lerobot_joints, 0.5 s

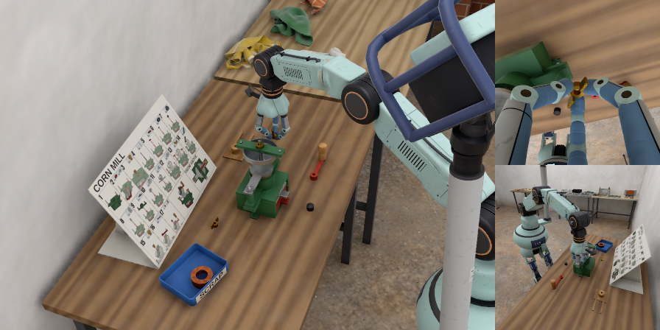R joints 3 53 46 0 73 111, 660 -38 957, 0 -1 -100, -40 -92 1, 11, tips 0 -14 146, 11 7 146, -11 7 146. Torso joints 274. Base. Camera -318 901 2075, 56 -48 -67, -68 -73 -6
{"j1.pos": 3.1, "j2.pos": 52.6, "j3.pos": 46.2, "j4.pos": -0.2, "j5.pos": 73.2, "j6.pos": 110.7, "grip.pos": 8, "thumb_x.pos": 0.0, "thumb_y.pos": -14.3, "thumb_z.pos": 146.3, "index_x.pos": 11.3, "index_y.pos": 7.4, "index_z.pos": 146.0, "middle_x.pos": -11.1, "middle_y.pos": 6.7, "middle_z.pos": 145.5, "t1.pos": 274.4, "forward.pos": 0.0, "left.pos": 0.0, "turn_left.pos": 0.0}

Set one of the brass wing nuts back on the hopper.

{"j1.pos": 0.6, "j2.pos": 46.8, "j3.pos": 55.5, "j4.pos": -0.5, "j5.pos": 69.9, "j6.pos": 124.2, "grip.pos": 0, "thumb_x.pos": 0.0, "thumb_y.pos": 0.5, "thumb_z.pos": 138.7, "index_x.pos": -3.0, "index_y.pos": -5.0, "index_z.pos": 136.0, "middle_x.pos": 2.3, "middle_y.pos": -2.9, "middle_z.pos": 137.1, "t1.pos": 274.3, "forward.pos": 0.0, "left.pos": 0.0, "turn_left.pos": 0.0}
